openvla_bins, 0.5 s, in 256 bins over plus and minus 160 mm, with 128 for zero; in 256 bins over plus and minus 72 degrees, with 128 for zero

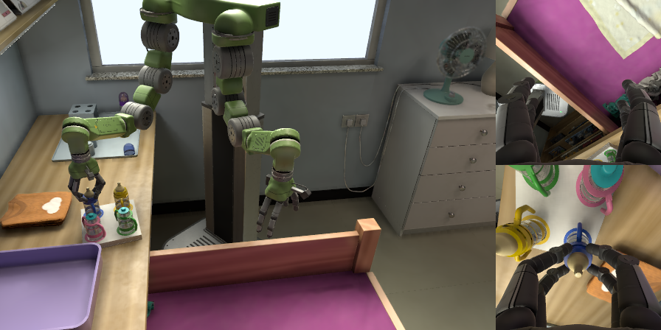R -556 105 1407, -4 84 53, -79 30 -54, 19, tips 20 -16 144, 18 19 145, -18 21 146, -18 -22 146. L 92 157 1206, -3 84 54, -58 42 -69, 126, tips 18 74 147, 18 -74 147, -18 -74 147, -18 74 147. Base. Camera 977, 3 -84 -54

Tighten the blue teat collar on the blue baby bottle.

126 120 120 128 129 129 8 128 128 128 128 128 128 128 128 128 128 128 128 127 129 127 128 128 128 255 128 128 128 128 128 128 128 128 128 128 128 128 128 128 128
